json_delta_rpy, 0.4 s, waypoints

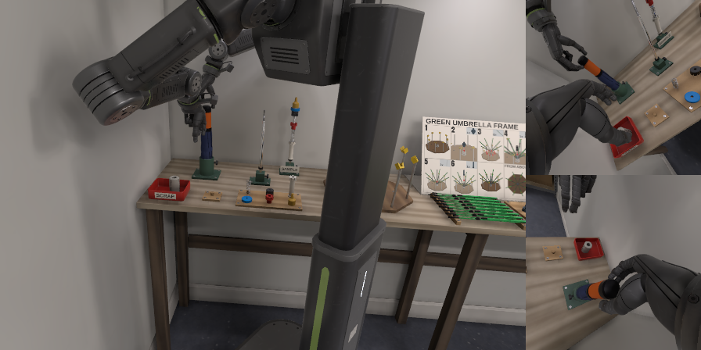R 554 -132 266, -7 -22 -97, 29 93 -23, 38, tips 12 14 105, 20 65 105, 5 65 105, -8 34 55, -18 33 50. L 402 41 231, 0 0 -100, -59 81 0, 60, tips 13 -3 104, 20 -75 105, 6 -75 105, -9 -33 56, -18 -33 50. Base. Camera -380 720 545, 56 -73 -39, -77 -63 6

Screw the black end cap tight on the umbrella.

{"right": {"position": {"x": -1.9, "y": 0.8, "z": 0.3}, "rotation": {"roll": 0.6, "pitch": -0.1, "yaw": 65.0}, "thumb": {"thumb_x": -0.1, "thumb_y": 0.2, "thumb_z": 0.0}, "index": {"index_x": 0.0, "index_y": 0.6, "index_z": 0.0}, "middle": {"middle_x": 0.0, "middle_y": 0.1, "middle_z": 0.0}, "ring": {"ring_x": -0.2, "ring_y": 0.0, "ring_z": -0.2}, "little": {"little_x": 0.6, "little_y": 0.0, "little_z": -0.7}}, "left": {"position": {"x": -0.1, "y": 0.2, "z": -0.1}, "thumb": {"thumb_x": 0.0, "thumb_y": -0.1, "thumb_z": 0.0}, "index": {"index_x": 0.0, "index_y": 0.1, "index_z": -0.1}, "middle": {"middle_x": 0.0, "middle_y": 0.3, "middle_z": 0.0}, "ring": {"ring_x": -0.1, "ring_y": 0.1, "ring_z": 0.0}, "little": {"little_x": 0.2, "little_y": 0.0, "little_z": 0.1}}, "base": {"forward": 0.1, "left": -0.1, "turn_left": 0.0}}
